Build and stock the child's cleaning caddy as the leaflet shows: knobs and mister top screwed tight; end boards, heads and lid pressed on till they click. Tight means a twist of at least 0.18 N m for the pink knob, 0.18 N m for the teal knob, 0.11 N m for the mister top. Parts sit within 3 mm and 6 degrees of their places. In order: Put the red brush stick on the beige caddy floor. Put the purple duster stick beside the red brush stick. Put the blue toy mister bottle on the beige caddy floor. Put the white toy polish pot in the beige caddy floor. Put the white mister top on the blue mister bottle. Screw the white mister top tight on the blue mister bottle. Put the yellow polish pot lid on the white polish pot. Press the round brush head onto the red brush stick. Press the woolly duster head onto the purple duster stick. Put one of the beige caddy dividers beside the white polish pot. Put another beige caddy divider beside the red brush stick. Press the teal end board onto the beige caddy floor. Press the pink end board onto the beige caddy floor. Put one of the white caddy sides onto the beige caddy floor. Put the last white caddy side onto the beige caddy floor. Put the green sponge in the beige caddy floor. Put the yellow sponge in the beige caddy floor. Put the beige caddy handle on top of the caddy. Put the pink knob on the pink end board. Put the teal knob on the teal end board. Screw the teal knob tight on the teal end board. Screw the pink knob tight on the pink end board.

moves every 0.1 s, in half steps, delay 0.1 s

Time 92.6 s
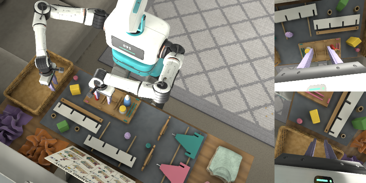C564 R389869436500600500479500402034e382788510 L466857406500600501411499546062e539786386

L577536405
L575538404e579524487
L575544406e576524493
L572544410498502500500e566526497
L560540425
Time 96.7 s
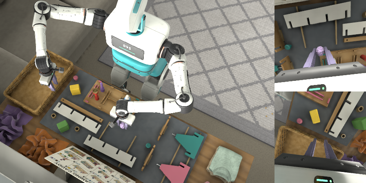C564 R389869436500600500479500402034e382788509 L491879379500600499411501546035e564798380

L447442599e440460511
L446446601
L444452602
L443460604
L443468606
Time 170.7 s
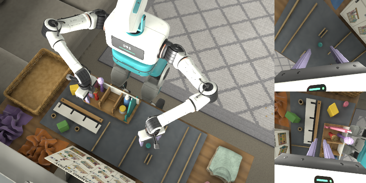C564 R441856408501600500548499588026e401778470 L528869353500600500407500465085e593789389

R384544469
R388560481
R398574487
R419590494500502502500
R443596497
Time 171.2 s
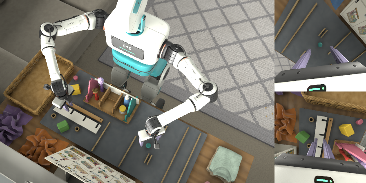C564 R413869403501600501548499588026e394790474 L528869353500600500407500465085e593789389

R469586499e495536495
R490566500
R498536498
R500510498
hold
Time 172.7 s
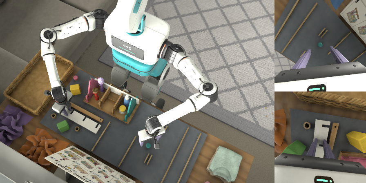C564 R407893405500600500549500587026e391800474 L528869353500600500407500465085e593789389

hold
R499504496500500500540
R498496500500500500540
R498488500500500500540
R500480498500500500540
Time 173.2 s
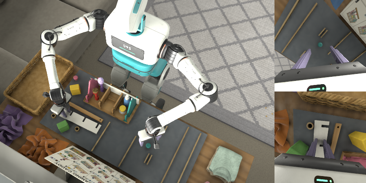C564 R405893403500600500549500587026e392801472 L528869353500600500407500465085e593789389

R500478498500500500537
R500486500
hold
R500500500
hold
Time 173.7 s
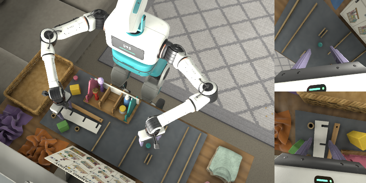C564 R405889403500600500549500587073e392799473 L528869353500600500407500464085e593789389

hold
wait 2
R502510498498494500500
R504520499498490500500
R502526500500494500500
R502526498
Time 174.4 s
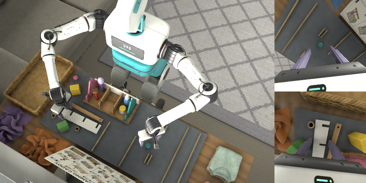C564 R406892402500600499545500589073e392801473 L528869353500600500407500465085e593789389

R500516500
R500504500
R500500500
R500500500500498500474
hold
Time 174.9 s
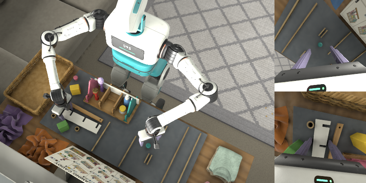C564 R406895402500600500544500590073e392802472 L528869353500600500407500465085e593789389

R500500500
hold
hold
hold
hold
hold
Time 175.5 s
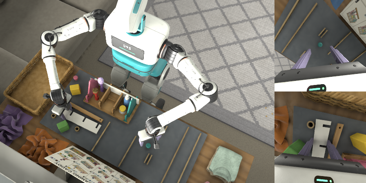C564 R406895402500600500544500590059e392802472 L528869353500600500407500464085e593789389

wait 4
R502466498 L478488505502482492460
R507430497498498502500 L457474511507462485460
R517404489489494504500e498444518 L441464517510452482460
R531394480482488506500e501436521 L432458519515444481500
R550396468473482510500 L427454522516440483460
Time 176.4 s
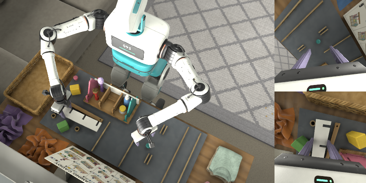C564 R408882401498600496542504591059e392795475 L520864355508599506418510443081e580784386

R567410458464476512500 L427456522518440486480
R584426447456470513500 L425456522520442486500
R595442444450466511500 L423454523521442488500
R600458441447466508500 L421454523522440493500
R604468442446464504500 L421454521524440495500
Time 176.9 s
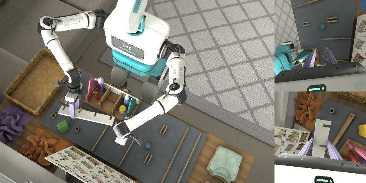C564 R428859389492591459516542589059e393783479 L499851362513594531465534413039e552783384

R605480444445464500500 L422456519523444497500
R602488449448466496500 L426462518521448499500
R587494460456470494500e494556480 L442474513516458502500
R566498470468478495500 L461490510512472503500
R535500483482488496500 L478510514506486501500
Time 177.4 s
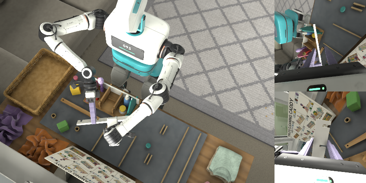C564 R455853375510561421492580560059e393791474 L479840367494585552511552415039e535789387

L490526516
R498500500 L497520512
hold
hold
hold
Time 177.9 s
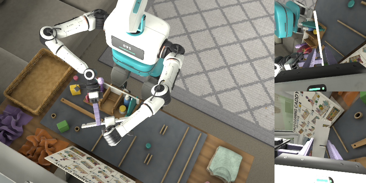C564 R459853372516554417490584553059e392796473 L476844370490584553516554418039e537790385

hold
L499518512e515496497
L499536524e524492495
L498540526e524500493
L497536524
R500500500 L495536521
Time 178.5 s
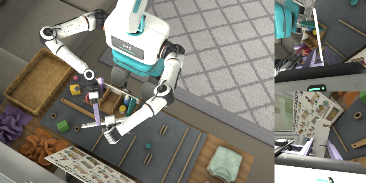C564 R459853372516554417490584553059e392796473 L476850374490584553516554417039e541789384

L496530520
L497518512
hold
hold
L502500500498502500460
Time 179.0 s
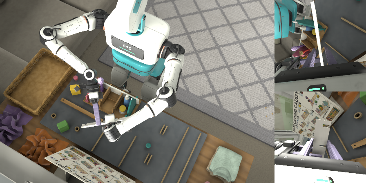C564 R459853372516554417490584553059e392796473 L475856378490584553516554417039e543791383

hold
L500500500500500500500
hold
hold
hold
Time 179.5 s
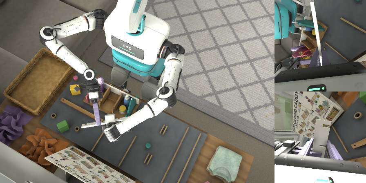C564 R459853372516554417490584553059e392796473 L475856378491584553515554417009e544790383

hold
hold
hold
hold
R500500500500500500526
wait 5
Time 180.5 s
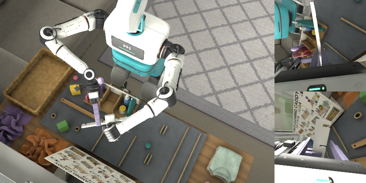C564 R459853372516554417490584553085e392796473 L475856378491584553515554417008e544791383

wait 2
R495484523
R490470545
R480476541506504501500
R466496523516512502500
R435516506532524503500
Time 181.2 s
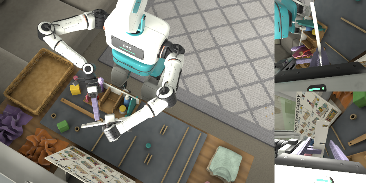C564 R457849379514555418491583555085e390793479 L475856378491584553515554417008e543791383

R404530497546536504500e530440486
R394534496553542500500
R393534500557546494500 L500500502498502500500
R395536503558546491500 L496506520490512500500
R401538504555542486500 L491514539480522498500
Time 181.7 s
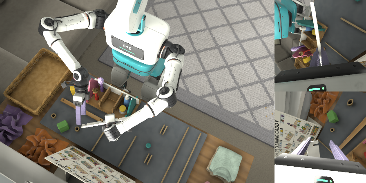C564 R432856380491585448515553584085e396782475 L475856378491585552515553417008e543790383

R415534503547538484500 L488518551476530499500
R426530502538534484500 L488520555473532500500
R436528500532530485500 L487520557471534502500e485458519
R447526500525524487500 L483522564466540505500e480452526
R461522499516518491500 L480526569465542508500
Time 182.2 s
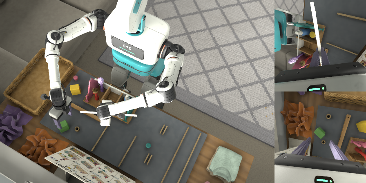C564 R411865380495599489547512587085e404792461 L472861390502594534493534406008e541781387

R482510500507510497500 L481526567467540509500
R494500499 L482524560473536510500
L486522544482526508500
L490518524490514506500
L495510511497506503500
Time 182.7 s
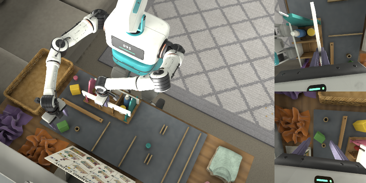C564 R404868381500600500557500583085e409796455 L467869408501600502456502410008e534772395

hold
R500500500 L500498500
hold
hold
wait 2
L503510507
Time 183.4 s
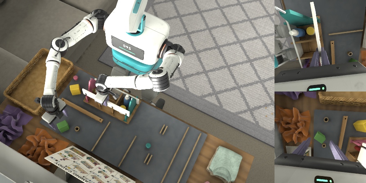C564 R404868380500600500557500582085e409796456 L467870410500600500453500412008e533772395

L505520513498500500500
L504528509
L500532502
L500532500
L500526500
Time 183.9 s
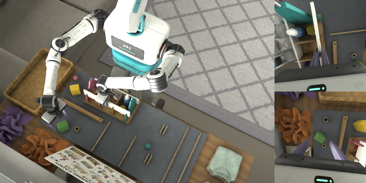C564 R404868380500600500557500582085e409796456 L467877411500600500453500412008e531773395

L500518500
L500514500
hold
hold
hold
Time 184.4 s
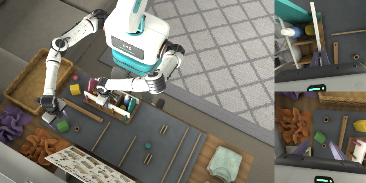C564 R404868380500600500557500582085e409796456 L467881411500600500453500412008e530776394

hold
L500506500e497496503
L500514500
L500522500
L500526500
L500524500
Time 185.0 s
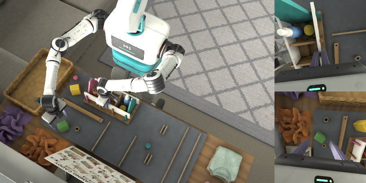C564 R404868380500600500557500582085e409796456 L467885411500600500453500412008e528777394

L500518500
L500510500
hold
hold
L500504500500500500515
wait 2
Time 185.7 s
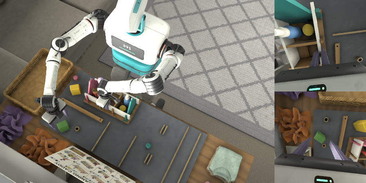C564 R404868381500600500557501582085e409796456 L467888411500600500453500412008e527779394

hold
hold
hold
R500510500500516500496 L502466500
R500520500500534500500 L505432497
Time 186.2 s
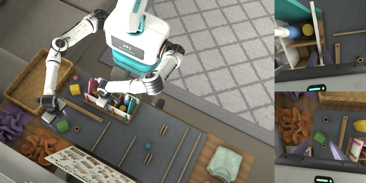C564 R404868380500600500558501581085e409796456 L467887411500600500453500412023e527779394

R500522500500546500500 L513414487
R500520500500552500500 L524414475
R500514500500546500500 L540426458
R500506500500532500500 L556446445e576478491
R500502500500516500500 L569472430e583490486
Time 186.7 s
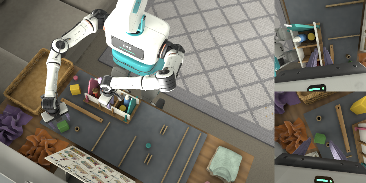C564 R404873381500600500586500551081e409798455 L474866404500600499453499412023e541770393

L580492418e590506482
L585508413e588518481
L585518413e586528483
L585522415e584546482
L582522418e582556484
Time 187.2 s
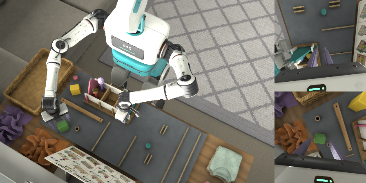C564 R404873381500600500588500547081e409798455 L497866381499600500453500412023e565772389

L567516431e566550490
L548510449
R500500500 L525504473
L508502492
hold
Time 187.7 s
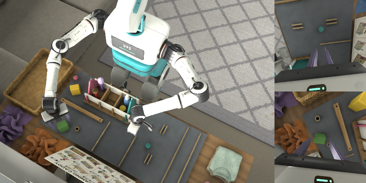C564 R404873380500600500588500547081e409798455 L510869367500600500453500412023e581783387

hold
hold
R500516498500502500500
R498530498
R498532498
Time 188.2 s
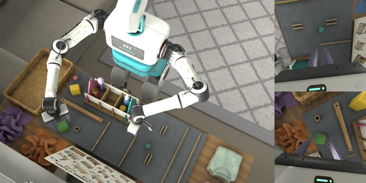C564 R404876380500600500589500546081e409799455 L510869367500600500453500412023e580783387

R500524500
R500514500
hold
hold
R500500500500500500461
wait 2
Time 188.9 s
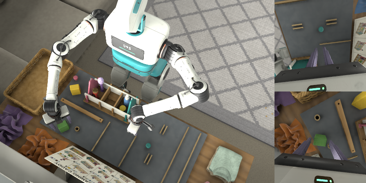C564 R404880380500600500589500546081e409802454 L510869367500600500453500412023e580783387

hold
hold
hold
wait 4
R503466503500498500500
R511430507500492500500
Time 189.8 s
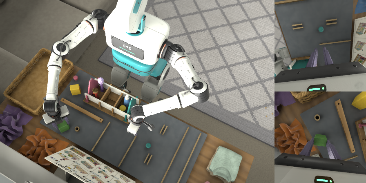C564 R404880380500600500589500546055e409802454 L510869367500600500453500412023e580783387

R527408518500476500500
R546404533500460498500e485432531
R564410545502446498500e485432538
R574422554502438500500e486444536
R578436555502434500500
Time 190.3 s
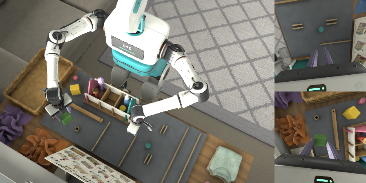C564 R414857387500600499572501570055e405786462 L510869367500600500453500412023e580783386

R580448555502432498500
R580460555502430498500
R580466555502430498500
R580474555502432498500
R580480555502432498500
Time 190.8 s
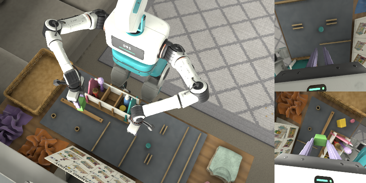C564 R436843402499600499515501599055e403777470 L510869367500600500453500412023e580783386

R580486555502432498500
R580492555502432498500e509490498
R580500555502432498500e512492492
R578506553500432498500
R578520553500434498500
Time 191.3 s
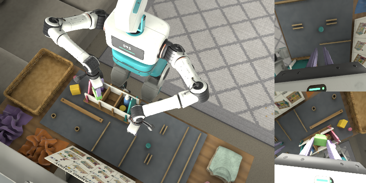C564 R458840417500600500451500587055e404775470 L510869367500600500453500412023e580783386

R574532552502436500500
R562548543502448500500
R544560531500462498500
R525560518500478498500e504522482 L500500500
R509552506e503516488
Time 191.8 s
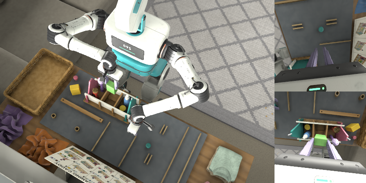C564 R476851429500600500413500550055e408779463 L510869367500600500453500412023e580783386

R502530502
R500508500500500500500
R500500500
hold
hold
R500520500
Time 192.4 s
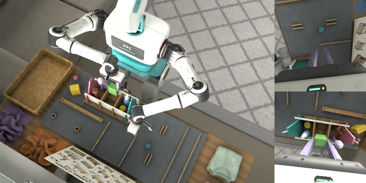C564 R477858430500600500411500546055e409781461 L510869367500600500453500412023e581782387

R498542500
R498550500
R500548500
R500546500
R500542500
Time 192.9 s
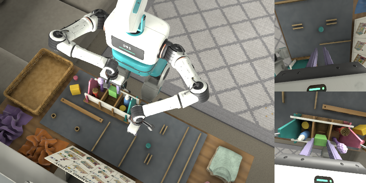C564 R477868430500600500411500546055e409787459 L510869367500600500453500412023e581782387

R500534500
R500524500
R500512500
R500504500
hold
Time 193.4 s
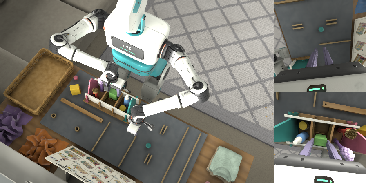C564 R477876430500600500411500546055e409791457 L510869367500600500453500412023e581782387

hold
R500502500500502500515
hold
hold
hold
hold
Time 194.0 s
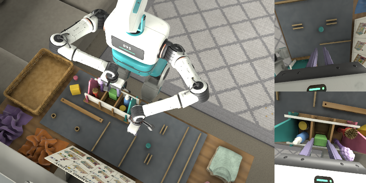C564 R477876430500600500412500547065e409791457 L510869367500600500453500412023e581783386

hold
R500500500
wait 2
R498466500500498500500
R495428497e496460518
R481404492500494500500e491450529
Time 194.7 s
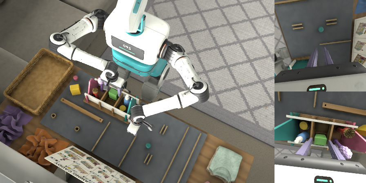C564 R476871430500600500411500546070e408790458 L510869367500600500453500412023e581782387

R464396486500490500512
R445400481502484500500
R426412481502478500500
R407432483500472500500
R394454490500468500500
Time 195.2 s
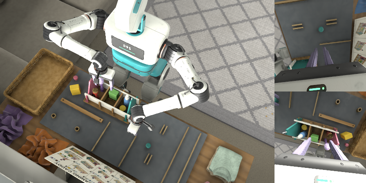C564 R462844426501600500405501533082e402780468 L510869367500600500453500412023e581783387

R385480502502464502500e449518562
R383502517502464502500e450524569
R391526530500466502500e448536576
R398546540500466502500
R414564546502470502500
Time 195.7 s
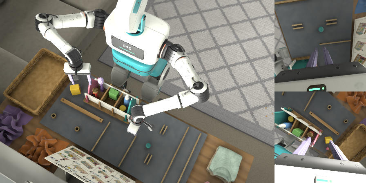C564 R431844430501600500400501500082e388787487 L510869367500600500453500412023e581782387

R430580546502476502500
R448592537500482502500
R467596527500488502500
R482582514500494500500e493530523
R495560505500498500500e499514506
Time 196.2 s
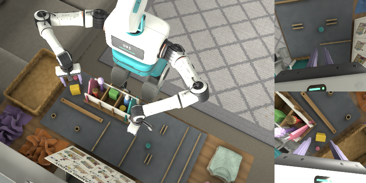C564 R416868440500600500402500481082e380801505 L510869367500600500453500412023e581782386

R500532502e500506500
Re500502500
hold
hold
hold
R498514498
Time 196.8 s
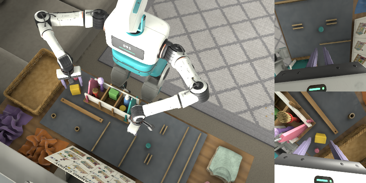C564 R416873441500600500402500481082e379803506 L510869367500600500453500412023e581783387

R498530498
R500532500
R500522500
R502512500
hold
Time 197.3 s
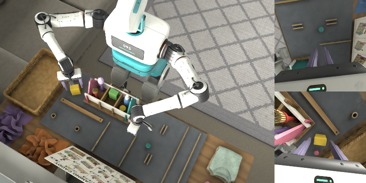C564 R416879440500600500402500481082e379805506 L510869367500600500453500412023e581783387

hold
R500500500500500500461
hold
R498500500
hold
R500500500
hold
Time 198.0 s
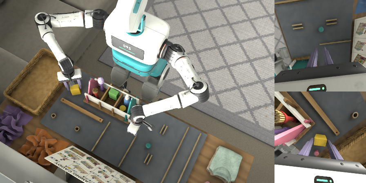C564 R416880440500600500402500481055e379806505 L510869367500600500453500412023e581783387

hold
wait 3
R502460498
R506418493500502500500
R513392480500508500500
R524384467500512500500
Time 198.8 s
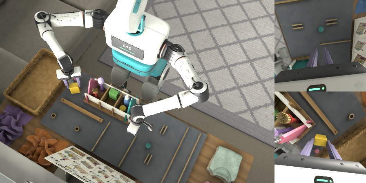C564 R416871440500600500402500481055e379803505 L510869367500600500453500412023e581783387

R540388452500518500500e525440436
R556398441502524500500e537434420
R576416435500530500500
R592436437500536500500
R607460446500540500500
